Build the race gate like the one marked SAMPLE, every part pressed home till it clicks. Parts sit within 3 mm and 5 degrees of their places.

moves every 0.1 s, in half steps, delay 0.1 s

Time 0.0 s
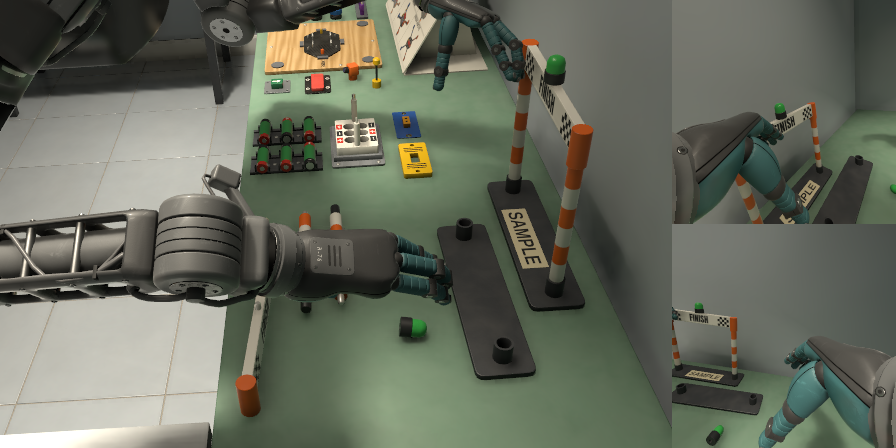C537 R508627393530584546595472487096t515488623i521606624m504606625r487607622e383607390 L546627502505585448417533545096t515512623i521394624m504394625r487393622e448624576

hold
R500496500 L500496500
R500486500e500486500 L500486500e500486500
R500470500e500470500 L500470500e500470500
R500456500e500458500 L500456500e500458500
R500448500e500456497 L500448500e503454500
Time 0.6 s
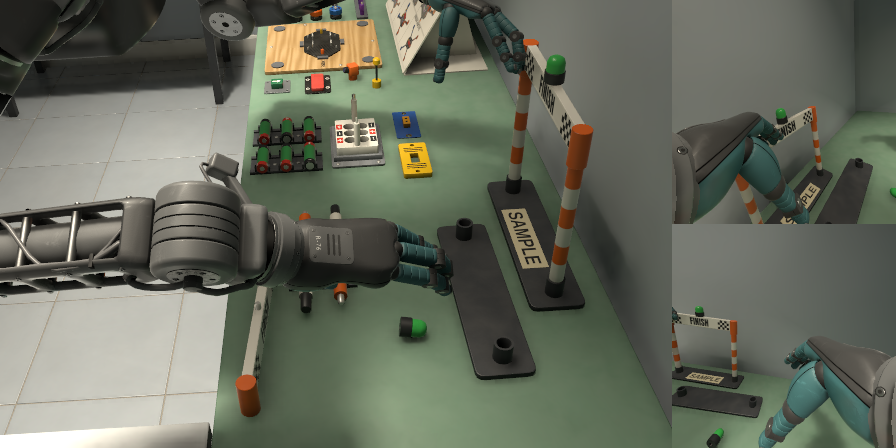C537 R508622393530584546595472487096t515488623i521606624m504606625r487607622e383602390 L546621502505585448417533545096t515512623i521394624m504394625r487393622e449619576

R500448500e500454497 L500448500e503454500
R500452500e500456500 L500452500e501454502
R500458500e500456500 L500458500e500456500
R500458500e500456500 L500458500e500456500
R500456500e500456500 L500456500e500456500
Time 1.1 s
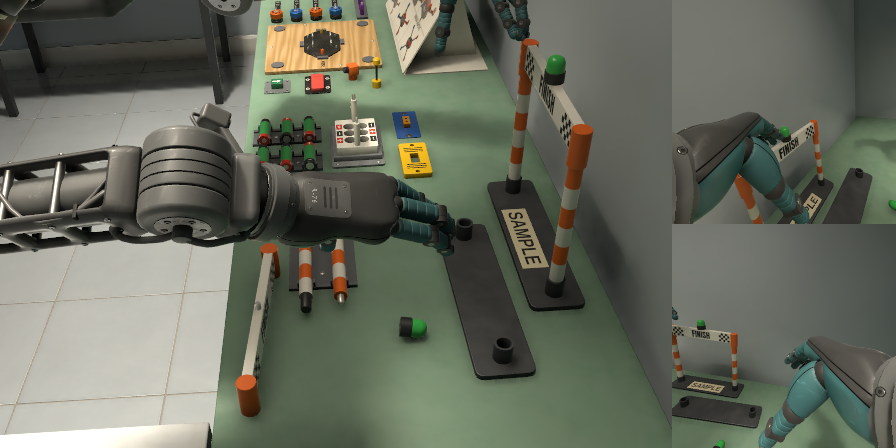C537 R508609393530584546595472487096t515488623i521606624m504606625r487607622e383591389 L546609502505585448417533545096t515512623i521394624m504394625r487393622e449608576

R500456500e500456500 L500456500e500456500
R500458500e500456500 L500458500e500456500
R500458500e500456500 L500458500e499456498
R500458500e500456500 L500458500e499456498
R500462500e500458503 L500462500e497456500
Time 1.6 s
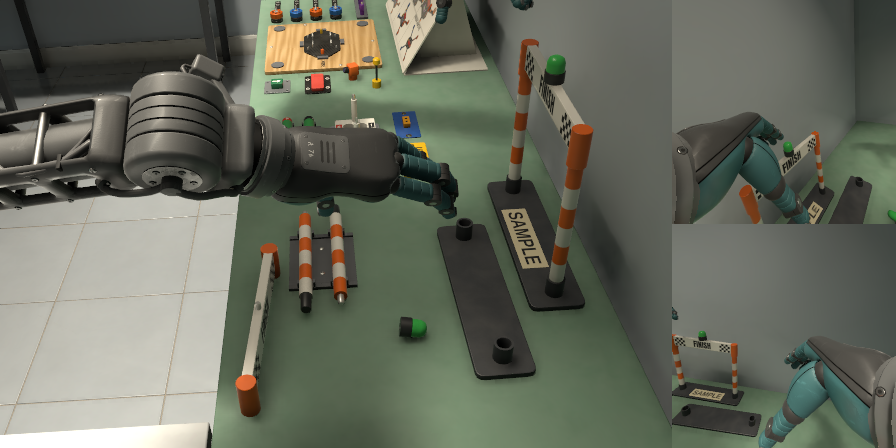C537 R508598393530584546595472487096t515488623i521606624m504606625r487607622e383579389 L546597502505585448417533545096t515512623i521394624m504394625r487393622e449596576

R500474500e500464503 L500474500e496464498
Le497482500
hold
hold
hold
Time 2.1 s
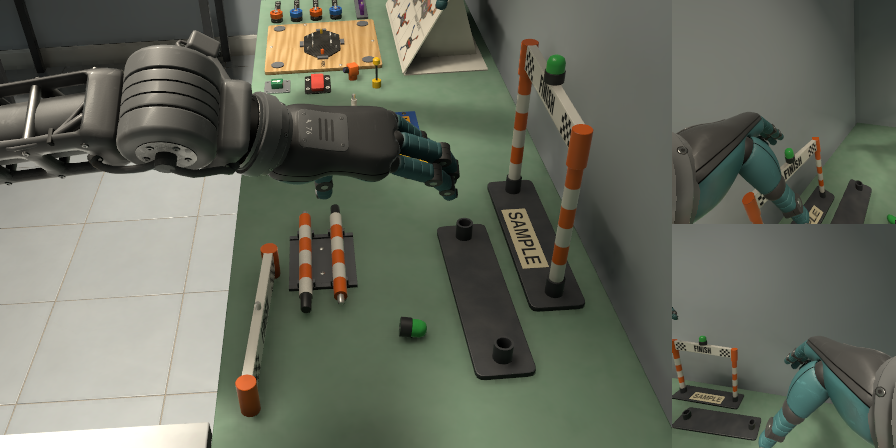C537 R508595393530584546595472487096t515488623i521606624m504606625r487607622e383575390 L546594502505585448417533545096t515512623i521394624m504394625r487393622e448592576

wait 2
Rr500498500
Ri501500500m501500500r500475500
Ri502500500m502500500r501445484
Ri502500500r502441459
Rr503462446
Rr501489464
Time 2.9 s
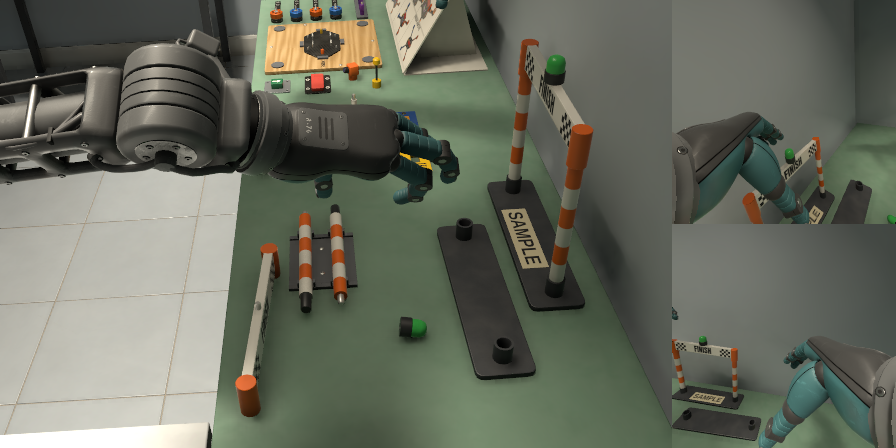C537 R508595393530584546595472487096t515488623i523605624m506606625r489545593e383575390 L546594502505585448417533545096t515512623i521394624m504394625r487393622e448592576

Rr501499484
Rr500500495
hold
R502504503r500500499
R505512509502500503500
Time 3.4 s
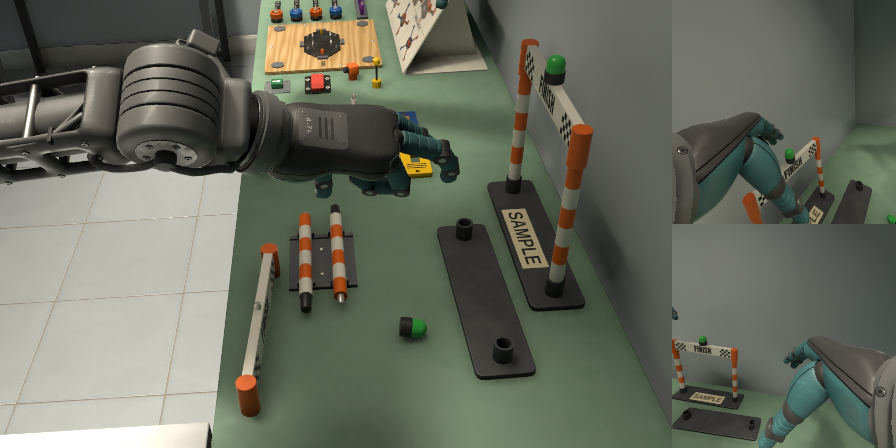C537 R508595393530584546595472487096t515488623i523606624m506606625r490540566e383575390 L546594502505585448417533545096t515512623i521394624m504394625r487393622e448592576

R509522518503500508500
R513532526505500509500
R515542539506500511500
R517552550505500513500e521512494
R517560560505500516500e525512490
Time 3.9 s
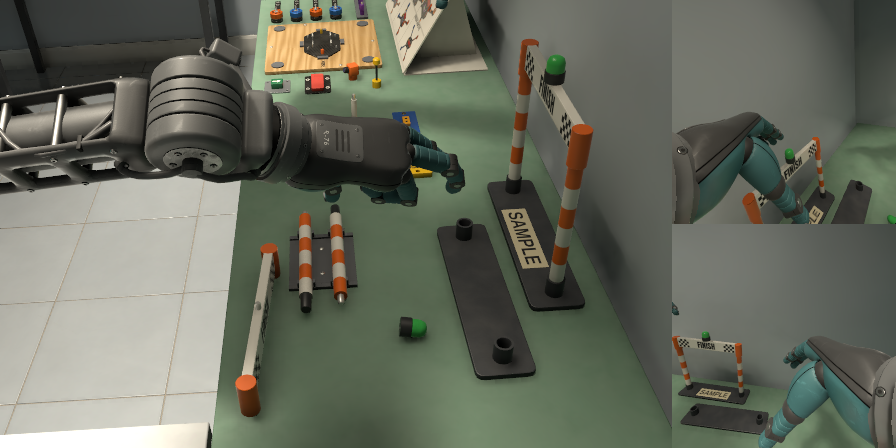C537 R510603400524584549597480486096t515488623i523606624m506606625r490540566e387578389 L546594502505585448417533545096t515512623i521394624m504394625r487393622e448592576

R517566568504500518500e530516489
R516572579502498519500e534520491 L500500500
R511574588499498518500e535520490
R504574593498496517500e537518492
R497572596497496515500e538516490
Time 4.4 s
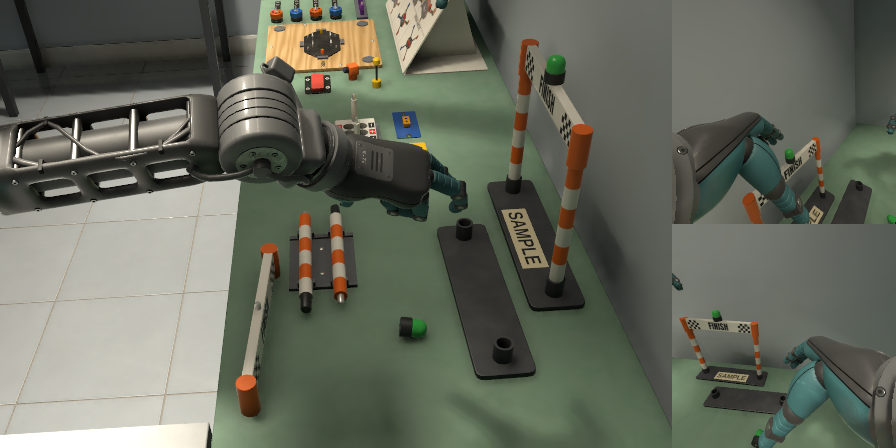C537 R513621420510586551599496487096t515488623i523606624m506606625r490540566e396582387 L547594502505585448417533545096t515512623i521394624m504394625r487393622e448592576

R491570599494494515500e540514489
R484568596491494512500e540514489
R479562593492492509500e538512490
R472558588489492506500e535510490
R467552581490492503500e535508490
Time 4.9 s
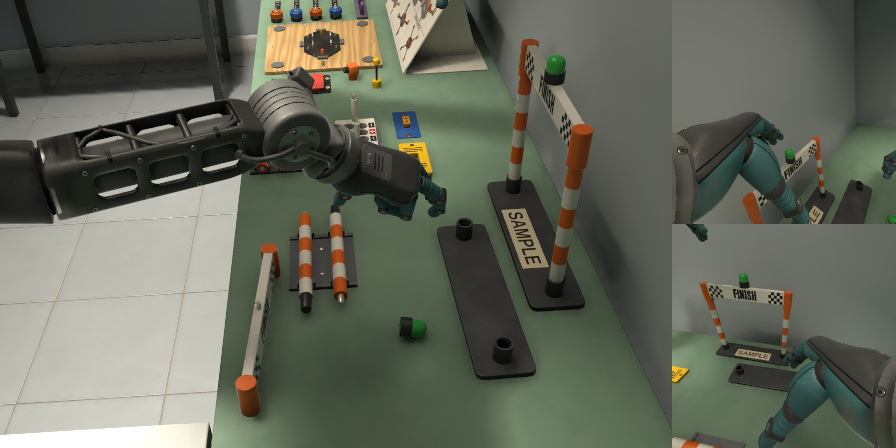C537 R509639444498589546600506492096t515488623i523606624m506606625r490540566e405586384 L546594502505585448417533545096t515512623i521394624m504394625r487393622e448592576

R463548572490492500500e531506488
R461542564490490500500e528506491
R462534555490490497500e527504492
R466528547492490496500e524502492
R470524536495492497500e519500492
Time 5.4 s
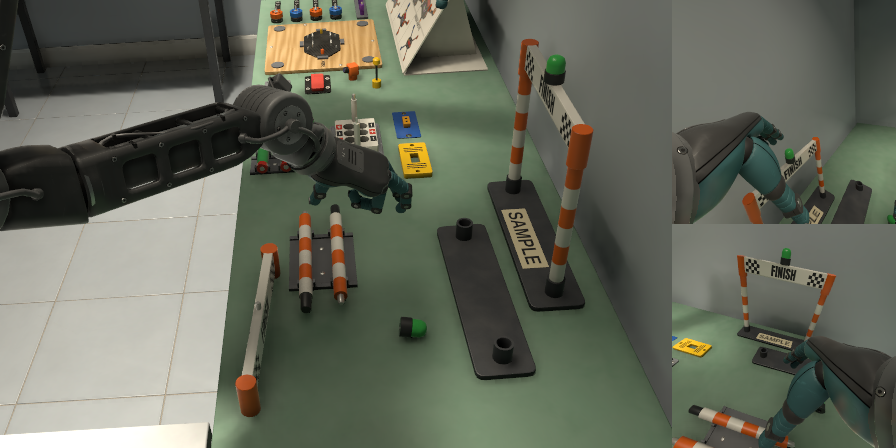C537 R500650461495593537600505500096t515488623i523606624m506606625r490540566e412587382 L546594502505585448417533545096t515512623i521394624m504394625r487393622e448592576

R475518527496494498500e515500493
R479514519498496497500e511500494
R487508513499496498500
hold
hold
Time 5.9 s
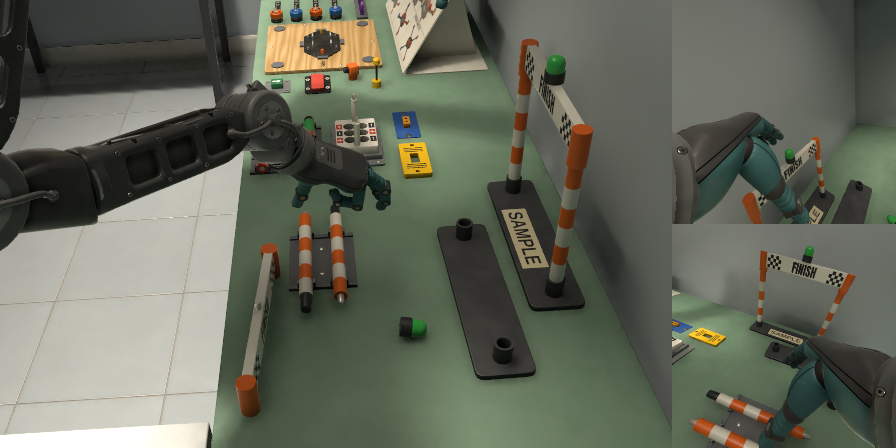C537 R495654467496594534600503504096t515488623i523606624m506606625r490540566e415587381 L546594502505585448417533545096t515512623i521394624m504394625r487393622e448592576

R500500500
hold
Rt500502501i500497501m500498500
R500504500t500512501i500485501m500488500
R500508500t500511501
R500514500t500513501i501489500m500488500
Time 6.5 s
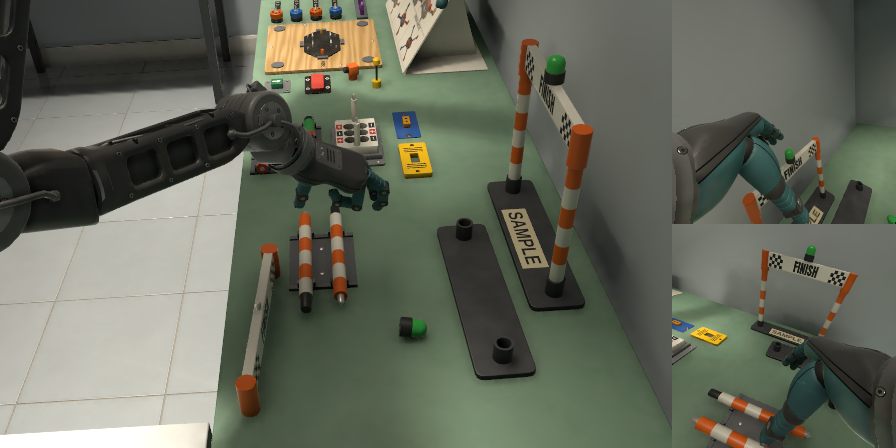C537 R495654467495594534600503504082t515497624i523592626m506597625r490540566e415587382 L546594502505585448417533545096t515512623i521394624m504394625r487393622e448592576

R500520500t500512500i501490500m500488500
R500524500t500512500i500489500m500488500
R498526501t500511500i500489500m500488500
R500524500t500511500i500488500m501488500
R500526500t500510500i500495500m501489500
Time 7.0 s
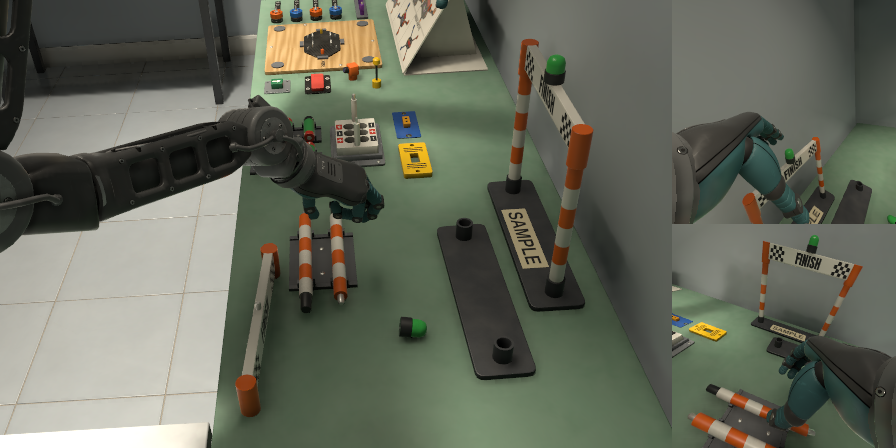C537 R494660467495594534600504504048t515514625i524577626m506579625r490540566e415588384 L546594502505585448417533545096t515512623i521394624m504394625r487393622e448592576

R500526500t500508500i500495500m500495500
R498526501t500503500m500497500
R500524500t500500499
R500524500t500507499i499494499m500494499r500500499
R500524500t500501500i500499500m500499500r500499500
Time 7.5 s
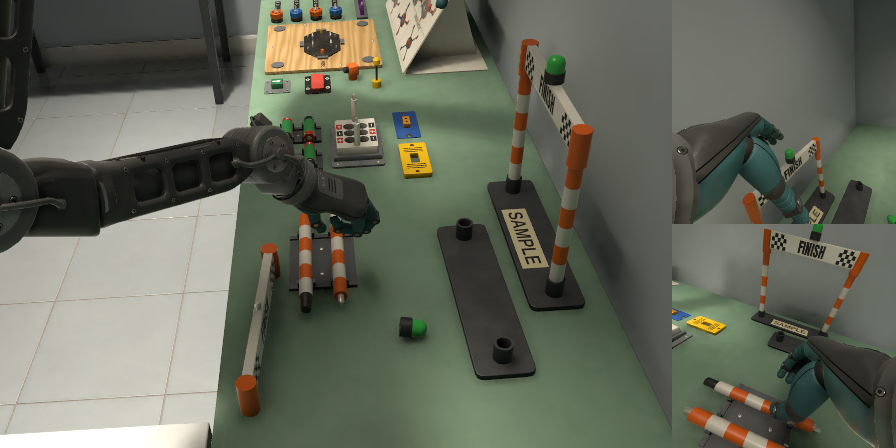C537 R494667467495594534600503504034t515522624i524571626m507571625r490540566e415590386 L546594502505585448417533545096t515512623i521394624m504394625r487393622e448592576

R501524502r500500501
R500520500r500500501
R500512500t500499500
R499506498
hold
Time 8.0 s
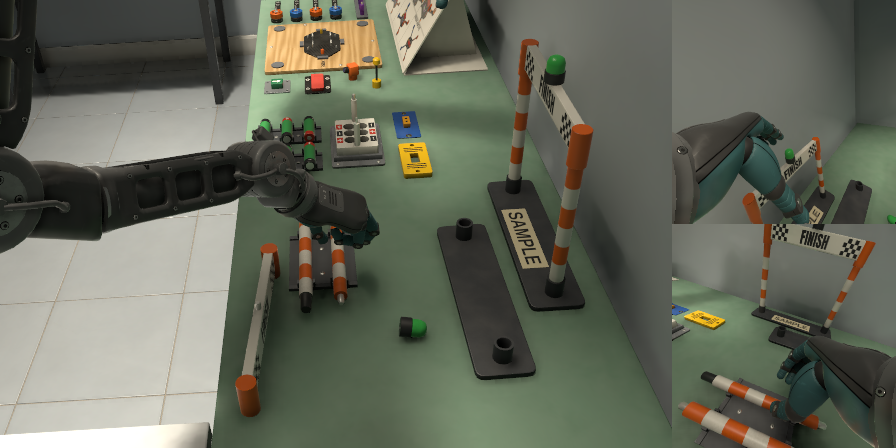C537 R494671467495594534600503504034t515522624i524571626m507571625r490540567e415591388 L546594502505585448417533545096t515512623i521394624m504394625r487393622e448592576

hold
R498514504
R496528508
R495538514500502500500e500512526
R495538514e501512527
R497536512e501510527
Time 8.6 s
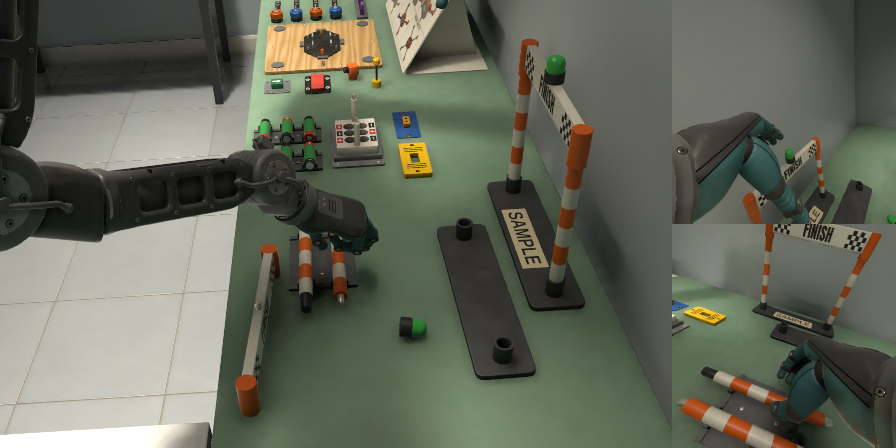C537 R494677469496594534600503503034t515522624i524571626m507571625r490540567e415593392 L546594502505585448417533545096t515512623i521394624m504394625r487393622e448592576

R497532510t500505500i500494500m500495500e501508524
R499522508e501506517
R499512506t500505500i500494500m500495500e500504510
R501504502t500504500i500494500m500495500e501502504
R500502500t500504500i500494500m500495500e501500502
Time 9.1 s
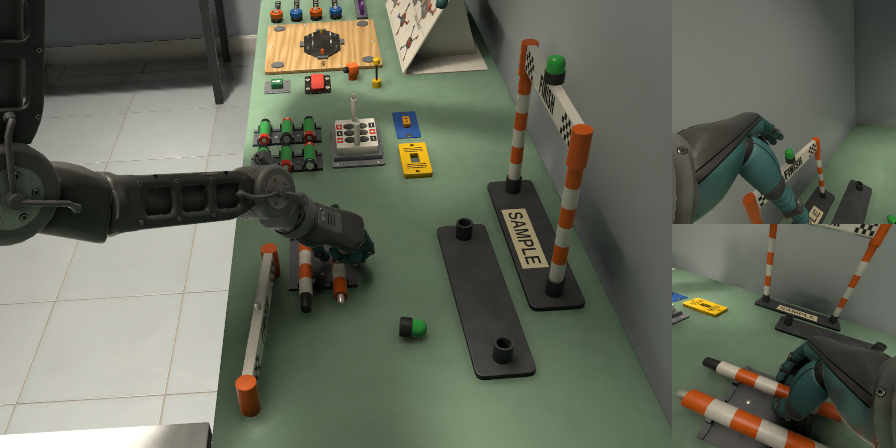C537 R493683471496594534600503503023t515527624i524564626m506566625r490540567e415594396 L546594502505585448417533545096t515512623i521394624m504394625r487393622e448592576

Rt500504500i500493500m500495500
Rt500499500i500498500m500495500
Rm500494500
Rt500506499i499495499m500498499r500500499
Rt501514496i499492497m499497497r500500497
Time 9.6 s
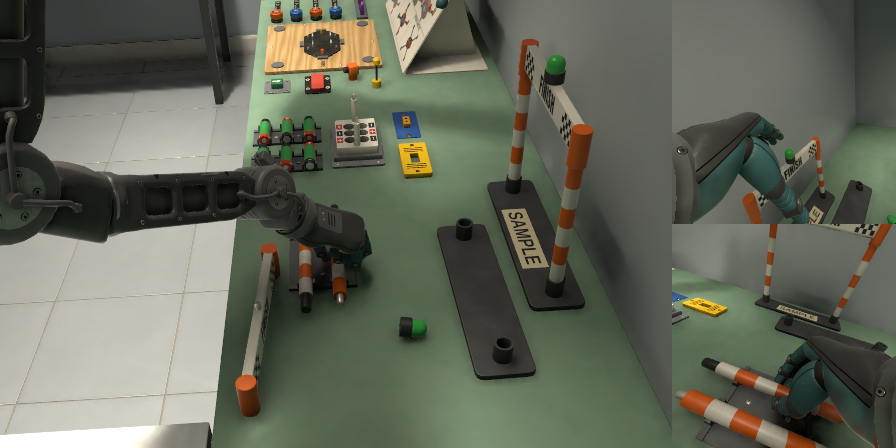C537 R494683471496594534600503503017t515528625i524560626m507560626r490540567e415594396 L547594502505585448417533545096t515512623i521394624m504394625r487393622e448592576

Rt501520494i498489496m499494496
Rm499493496r500500497
R500500500m500492497r500500497
R500498500499500498500r500500497
R502486499r500500497
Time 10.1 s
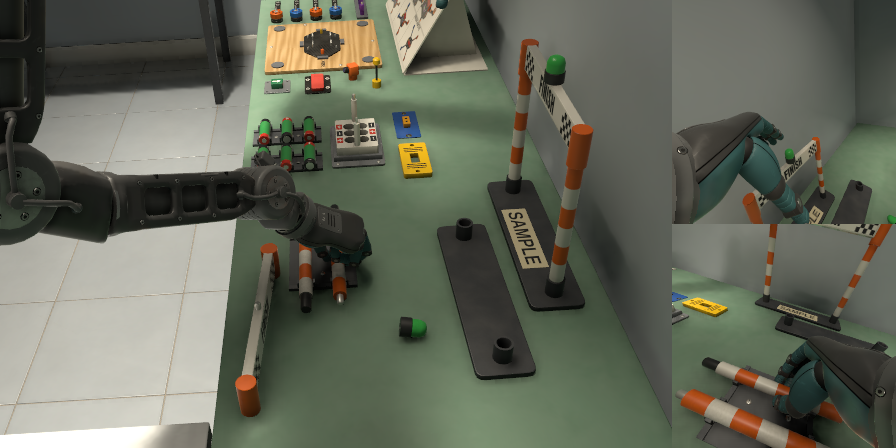C537 R493683471496594534600503503014t515530624i524560626m506560625r490540562e415594396 L546594502505585448417533545096t515512623i521394624m504394625r487393622e448592576

R505470496495498497500r500500497
R513458490484492492500
R517454486475486487500r500501497
R525452480469484483500
R532452475466484483500
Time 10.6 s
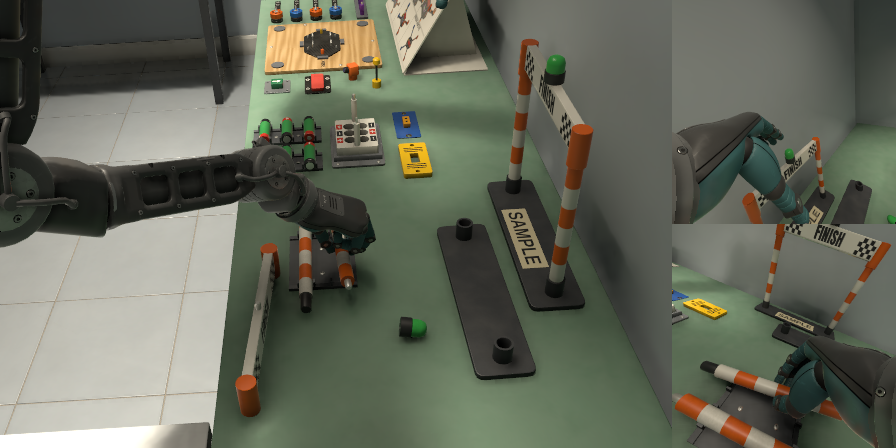C537 R496675468501598522599497510014t515530624i524559626m507560625r490541558e415593393 L546594502505585448417533545096t515512623i521394624m504394625r487393622e448592576

R538452470466484483500t503518495r500501499e523498477
R541454465468484482500e527496473
R545456460468484482500e529494472
R550456456468484482500r500501499
R553458454466484483500
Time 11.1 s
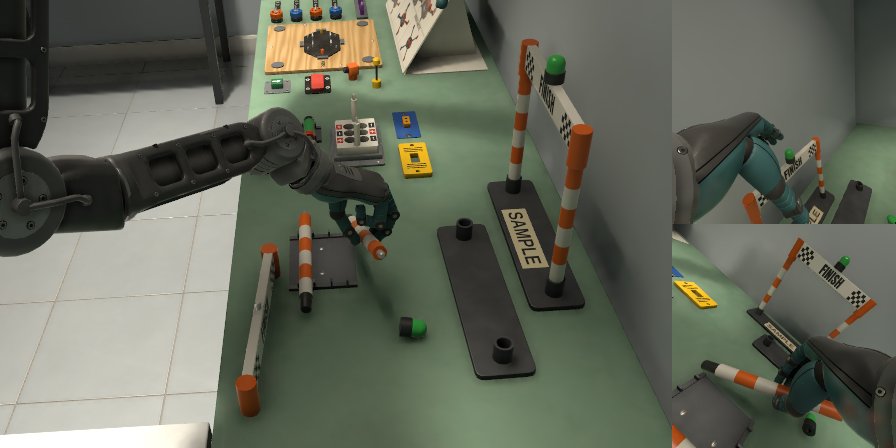C537 R507663458515599494596487526014t515530624i524559626m507560625r490542556e422592387 L546594502505585448417533545096t515512623i521394624m504394625r487393622e448592576

R554460453466484483500
R555462450466486483500
R556464448469486483500
R558466447468484482500
R556468448466484483500
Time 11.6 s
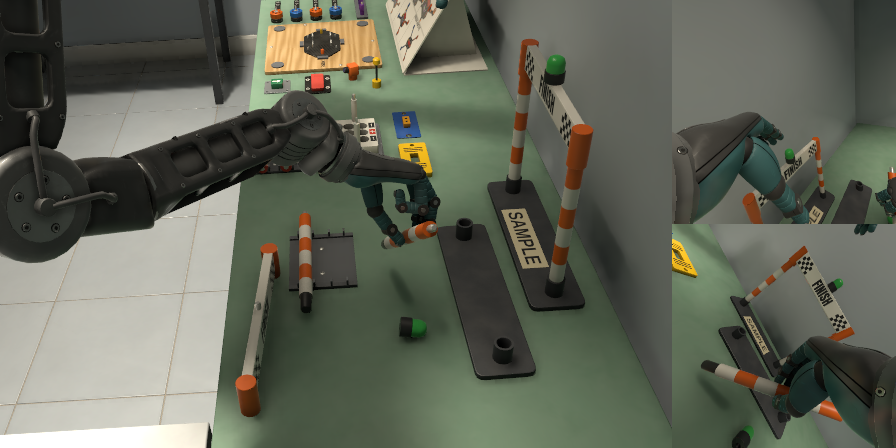C537 R522652445532590469589483543014t515530624i524559626m507560625r490543555e430589380 L546594502505585448417533545096t515512623i521394624m504394625r487393622e448592576

R555472450466484483500
R552474449469484483500
R549476452469484483500e529480472
R546478454468484482500
R542482460466484483500
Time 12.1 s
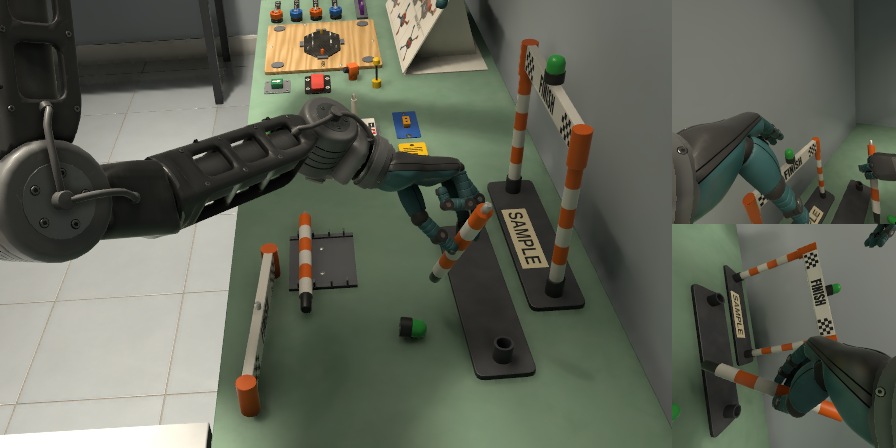C537 R536645431550572452579486560014t515530624i524559626m507560625r490543555e437584373 L546594502505585448417533545096t515512623i521394624m504394625r487393622e448592576

R536488462466484483500
R533490467468486482500
R527494469468486482500
R517496476469486483500
R512498483472486487500
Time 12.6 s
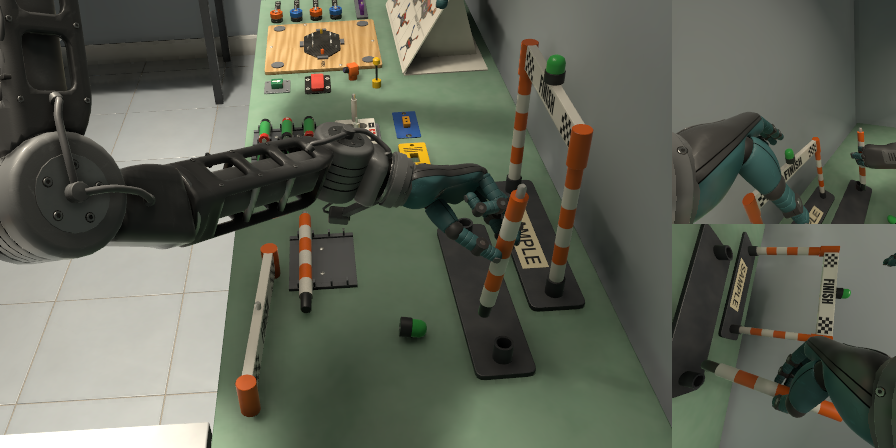C537 R545641422567547442568494573014t515530624i524559626m507560625r490543555e440582371 L546594502505585448417533545096t515512623i521394624m504394625r487393622e448592576

R505502491480488490500
R501504494487492493500
hold
hold
hold
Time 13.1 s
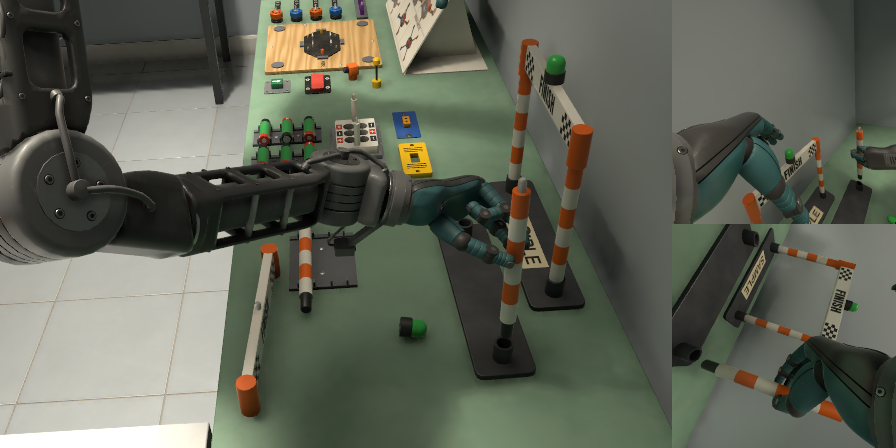C537 R546641420574534442562500578014t515530624i524559626m507560625r490543555e440582371 L546594502505585448417533545096t515512623i521394624m504394625r487393622e448592576

hold
R501506502503500500500
R502514503506500501500
R502522503
R501526502503500500500
R500524500
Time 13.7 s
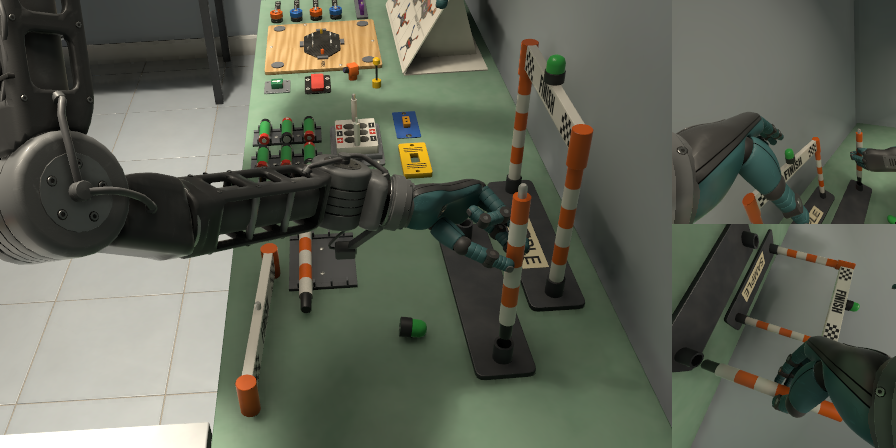C537 R547644420574536443562498578014t515530624i524559626m507560625r490543555e440583372 L546594502505585448417533545096t515512623i521394624m504394625r487393622e448592576

R500518500
R500510500
hold
hold
hold
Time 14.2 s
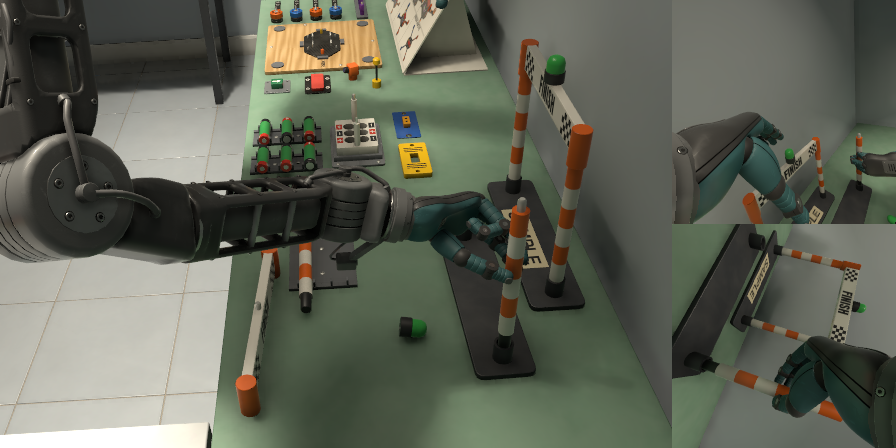C537 R547647420574537443562498578014t515530624i524559626m507560625r490543555e440584374 L546594502505585448417533545096t515512623i521394624m504394625r487393622e448592576

R500506500t504529488i497484494m499487494r500500501
R501514502t506543477i495477489m498480489
R500522503t507545475i495475489m498479488
R500524500t507546474i493475488m497478487
R497524500
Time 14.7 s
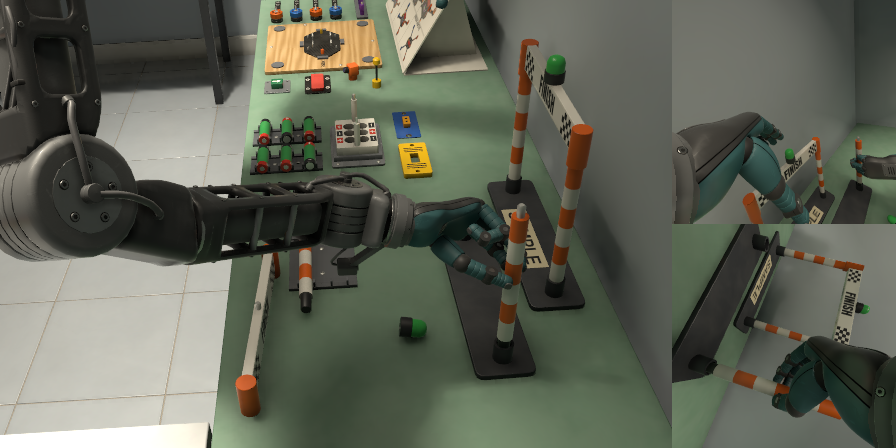C537 R547651420574537443562497578013t516532624i525559626m508560625r490543556e440585375 L546594502505585448417533545096t515512623i521394624m504394625r487393622e448592576

R496520498498500501500m497477487
R493516501500500503500
R489518499
R487524500498500504500
R486526498
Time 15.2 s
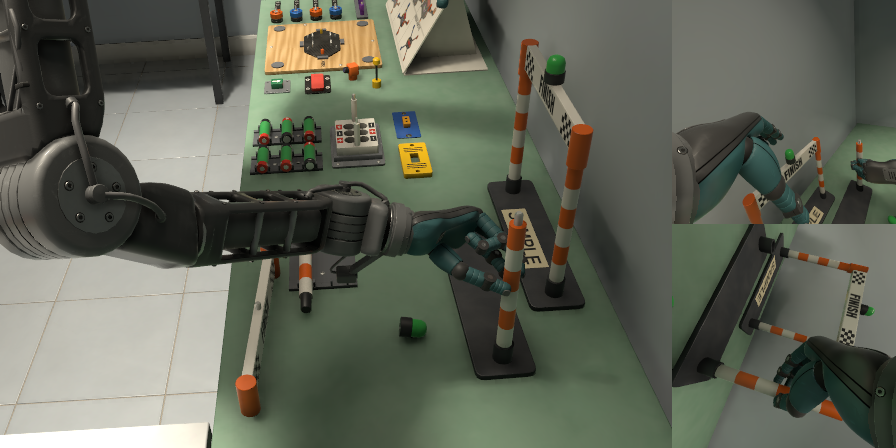C537 R546654420574536443562498578012t513531624i525558626m506559625r490543556e440586377 L547594502505585448417533545096t515512623i521394624m504394625r487393622e448592576

R484528500499498506500
hold
R483528501
hold
hold
R496506501501500502500t504526491i497487495m500488495
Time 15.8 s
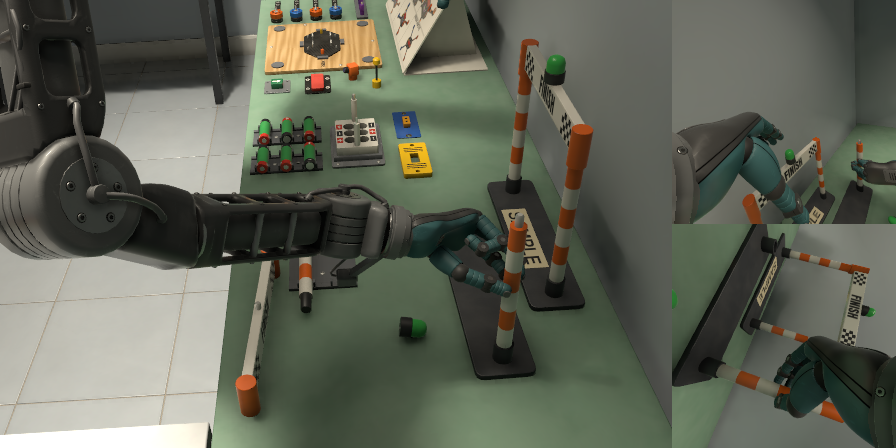C537 R546654420574536443562498579012t512531624i525558626m505559625r490543556e440586377 L547594502505585448417533545096t515512623i521394624m504394625r487393622e448592576

R497508500t501500500i500499500m500499500
Rt500498500i500502500m500502500
Rt500497500i500504500m500504500
Rt502493499i501511499m500510499r500499502
Rt503494499i500512499m501511499r500499505
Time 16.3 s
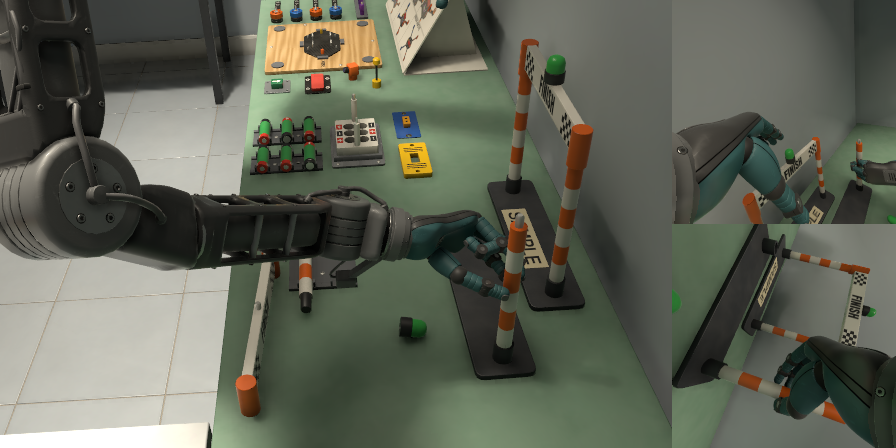C537 R546655420574537443562498579022t512526624i525563625m505564625r490543557e440587377 L546594502505585448417533545096t515512623i521394624m504394625r487393622e448592576

Rt502497500i499507500m501505500r500498506
Rt501501501r500498506
R498500501t501499501i499501501m500501501r500499505
R486494511t501499500i499501500
R468484525501502502500
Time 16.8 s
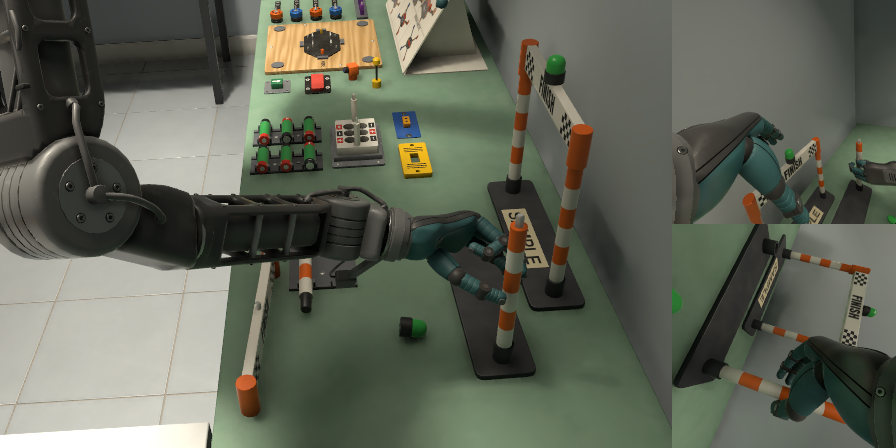C537 R545654421574537443562498579033t515522625i524571626m506571625r490540565e440587377 L547594502505585448417533545096t515512623i521394624m504394625r487393622e448592576

R446470542505506503500
R433458555509510505500
R426456565516516508500
R428462567523520510500
R426476568527524512500
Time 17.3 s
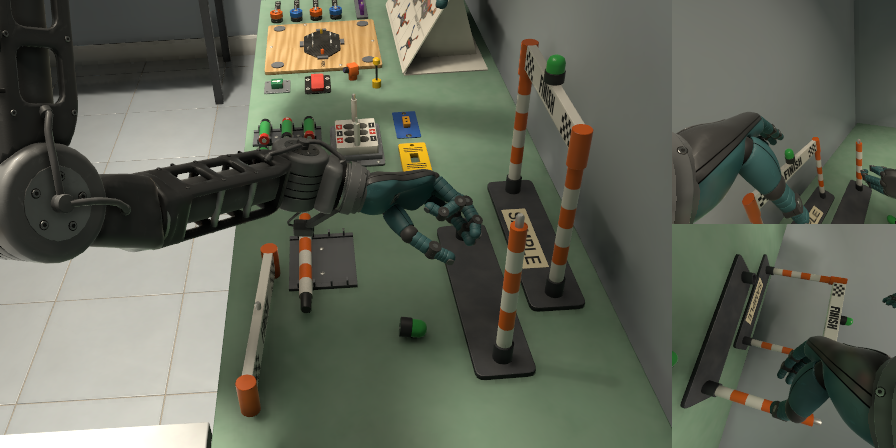C537 R529646435565547441570493571034t515522624i524571625m506572626r490540566e430588379 L546594502505585448417533545096t515512623i521394624m504394625r487393622e448592576

R426490568527526512500e460522546
R426506571527526512500
R429516571527524512500
R427528569527524512500
R428536567527524512500
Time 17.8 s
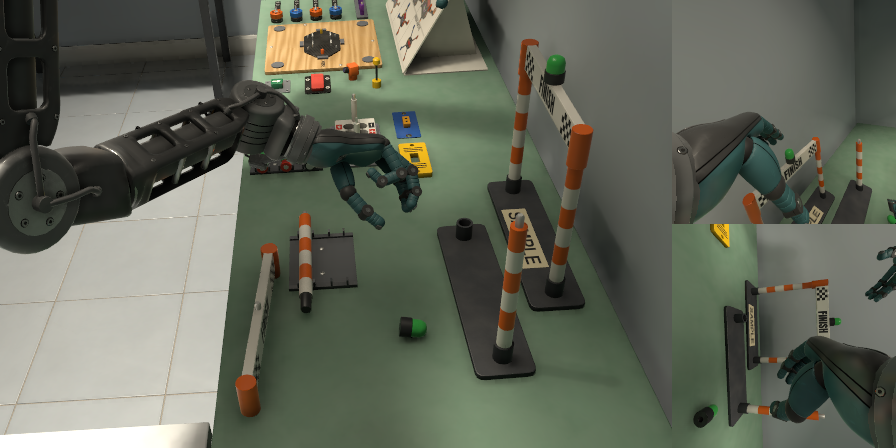C537 R509648453546568442585486551034t515522624i524571625m506572626r490540566e419594394 L546594502505585448417533545096t515512623i521394624m504394625r487393622e448592576

R430544567528524513500
R432548563528524513500
R437550559528526513500
R439550555527526512500
R447548552529524511500
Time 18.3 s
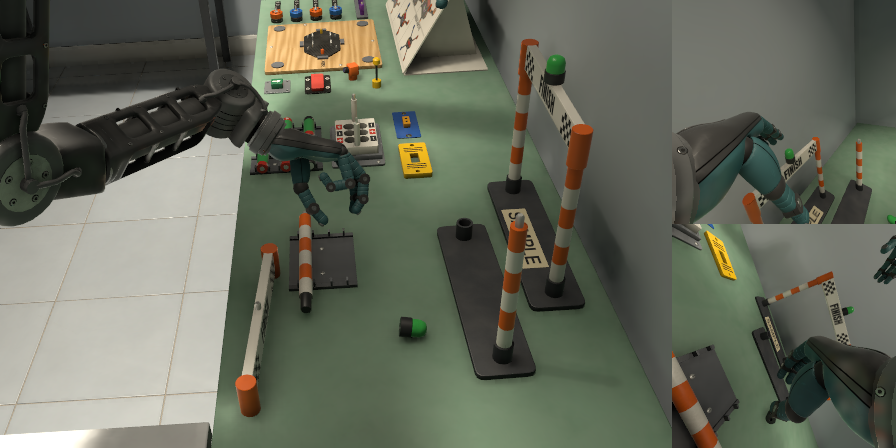C537 R491661469525585453595487527034t515522624i524571625m506572626r490540566e410596410 L546594502505585448417533545096t515512623i521394624m504394625r487393622e448592576

R450544547528524513500
R458538538527522512500
R466528531524520512500
R476520518519516508500
R487510510512512506500
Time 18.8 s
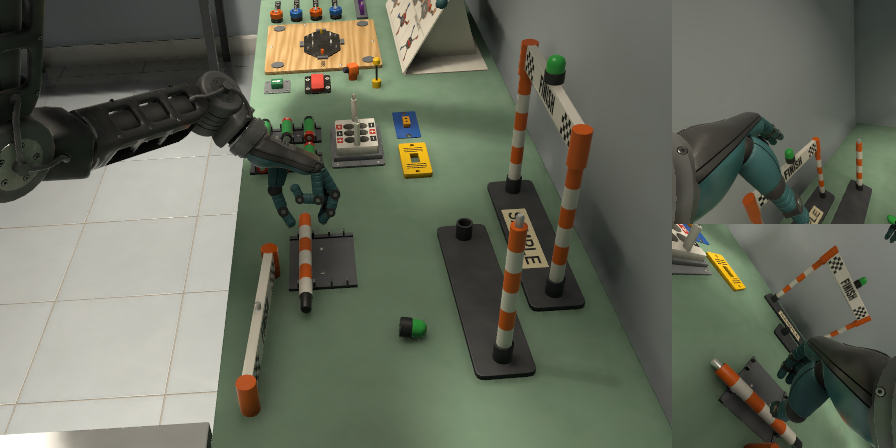C537 R480670479509595470600492506034t515522624i524571625m506572626r490540566e406596418 L546594502505585448417533545096t515512623i521394624m504394625r487393622e448592576

R492506503
hold
hold
hold
R502514496
R501528492e513506495
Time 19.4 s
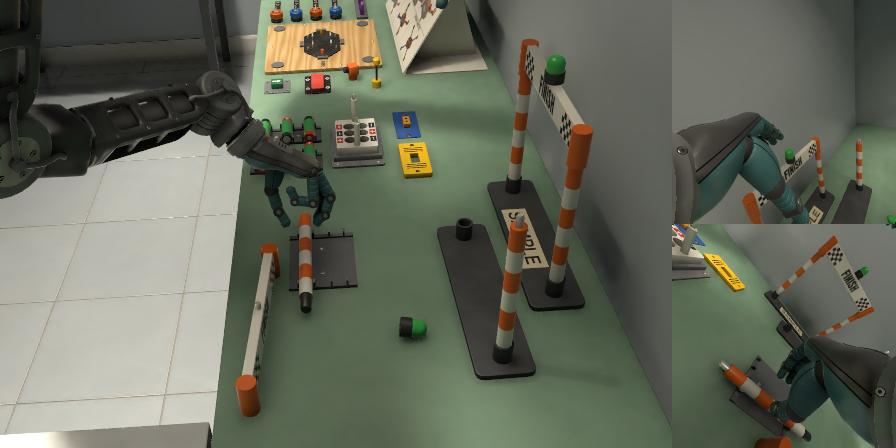C537 R479672479507596472600494504034t515522624i524571625m506572626r490540566e405595419 L546594502505585448417533545096t515512623i521394624m504394625r487393622e448592576

R503538488
R502542486
R503540488
R503534490t500505500i500495500m500494500
R502522493
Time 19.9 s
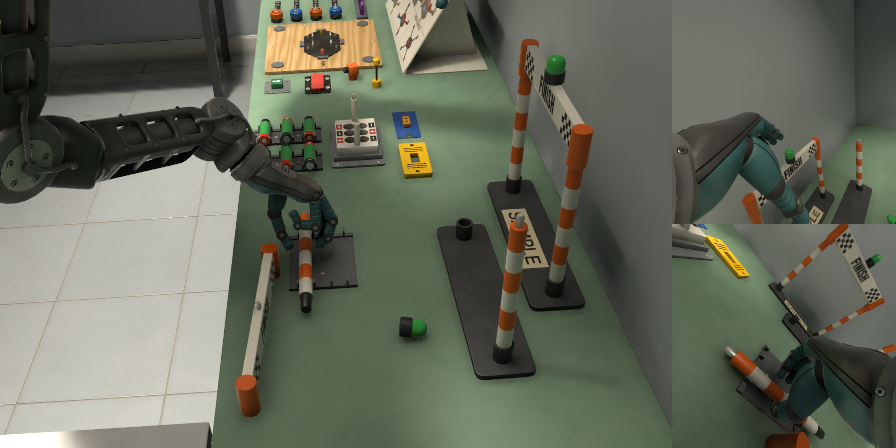C537 R480682476507596472600493504032t515523624i524570625m506570626r490540566e409597418 L546594502505585448417533545096t515512623i521394624m504394625r487393622e448592576

R501514494i500495500m500494500
R500506497t500504500i500495500m500494500
Rt500504500i500495500m500494500
Rt500504500i500495500m500494500
Rt500504500i500495500m500499499
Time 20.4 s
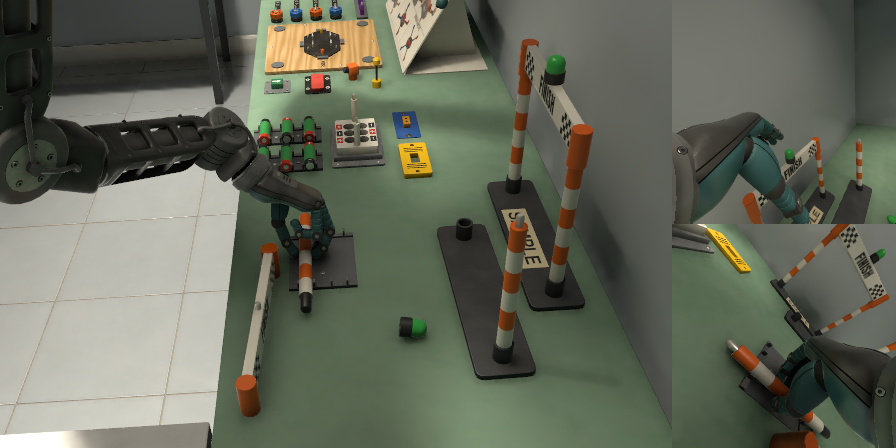C537 R480683475507596472600493504018t515529624i524562626m506562626r490540566e409597418 L546594502505585448417533545096t515512623i521394624m504394625r487393622e448592576

Rt500499500i500494500
Rt500506498i499497499m500495498
Rt501512496i499495497m500492497r500500497
Rt502519494i498493496m500490496
Rt501517495i499492497r500500497
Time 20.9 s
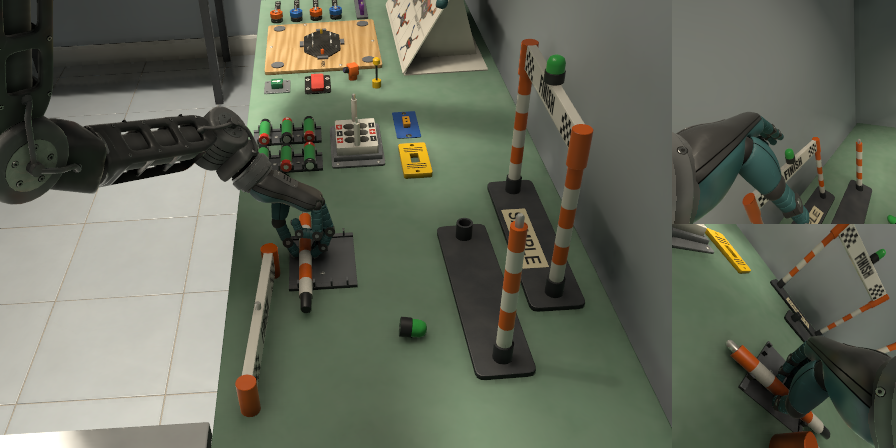C537 R480683475507596472600493504015t515531624i524560625m507560625r490540563e409597418 L546594502505585448417533545096t515512623i521394624m504394625r487393622e448592576

Rr500500497
R500498500m499491497
R503486500503500500500r500500497
R504472499508500501500
R513458497520502500500r500501497
